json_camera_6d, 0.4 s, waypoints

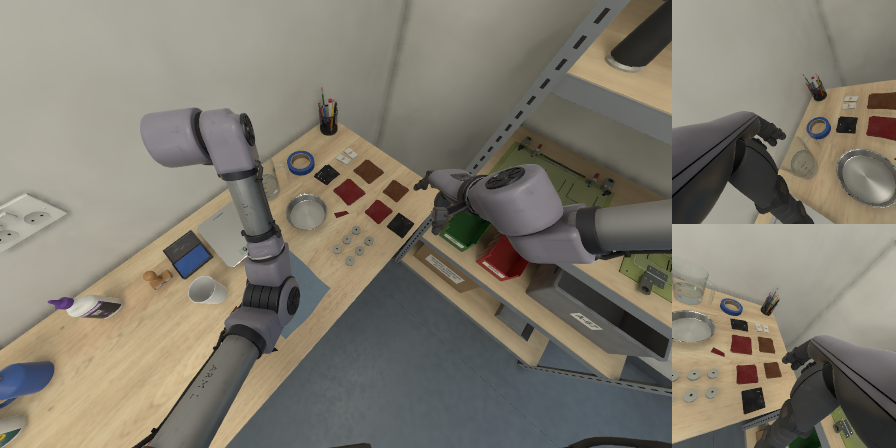R 213 -39 516, 0 44 90, -10 -89 44, 96, tips 15 -12 123, 26 105 124, 5 106 125, -16 106 122, -40 102 103. L -211 -135 537, 2 42 91, 11 90 -42, 96, tips 15 12 123, 26 -105 124, 5 -106 125, -16 -106 122, -40 -102 103. Base. Camera 895, 0 -44 -90
{"right": {"position": [0.213, -0.039, 0.516], "rotation": [-0.995, 0.093, -0.043, -0.102, -0.892, 0.440], "gripper": 0.096, "thumb": [0.015, -0.012, 0.123], "index": [0.026, 0.105, 0.124], "middle": [0.005, 0.106, 0.125], "ring": [-0.016, 0.106, 0.122], "little": [-0.040, 0.102, 0.103]}, "left": {"position": [-0.211, -0.135, 0.537], "rotation": [0.993, -0.113, 0.028, 0.114, 0.902, -0.416], "gripper": 0.096, "thumb": [0.015, 0.012, 0.123], "index": [0.026, -0.105, 0.124], "middle": [0.005, -0.106, 0.125], "ring": [-0.016, -0.106, 0.122], "little": [-0.040, -0.102, 0.103]}, "base": [0.000, 0.000, 0.000]}

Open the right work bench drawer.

{"right": {"position": [0.214, -0.040, 0.516], "rotation": [-0.995, 0.092, -0.045, -0.102, -0.894, 0.437], "gripper": 0.096, "thumb": [0.015, -0.012, 0.123], "index": [0.026, 0.105, 0.124], "middle": [0.005, 0.106, 0.125], "ring": [-0.016, 0.106, 0.122], "little": [-0.040, 0.102, 0.103]}, "left": {"position": [-0.209, -0.135, 0.538], "rotation": [0.993, -0.111, 0.030, 0.114, 0.902, -0.417], "gripper": 0.096, "thumb": [0.015, 0.012, 0.123], "index": [0.026, -0.105, 0.124], "middle": [0.005, -0.106, 0.125], "ring": [-0.016, -0.106, 0.122], "little": [-0.040, -0.102, 0.103]}, "base": [0.013, -0.096, 0.264]}
